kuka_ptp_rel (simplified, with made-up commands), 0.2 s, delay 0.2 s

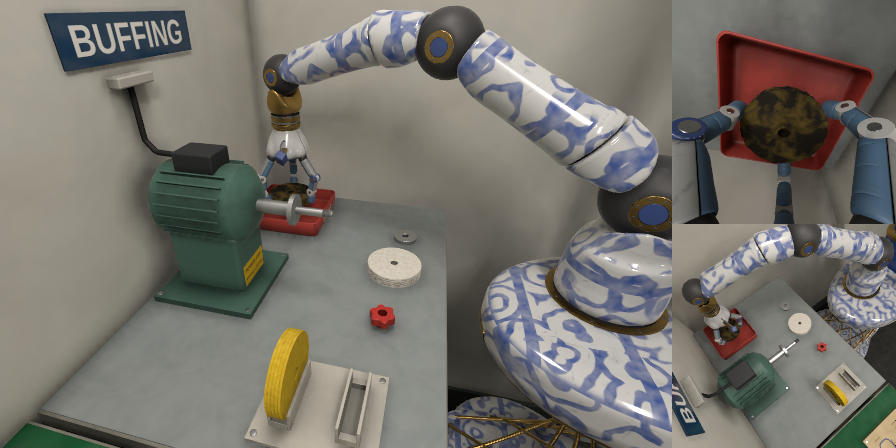R joints 18 54 -1 55 1 72 -2, 640 -192 60, 0 0 -100, 96 -29 0, 92, tips 0 -54 146, 47 27 146, -47 27 146. Torso joints 449. Base. Camera 351 524 427, 21 -83 -51, -97 -25 0

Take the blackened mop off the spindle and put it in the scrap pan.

PTP_REL {A1 0.02, A2 0.98, A3 0.00, A4 0.83, A5 0.03, A6 -1.82, A7 -0.03}
GRIP(77.6)
SET_index({index_x -1.2, index_y 1.4, index_z -0.9})
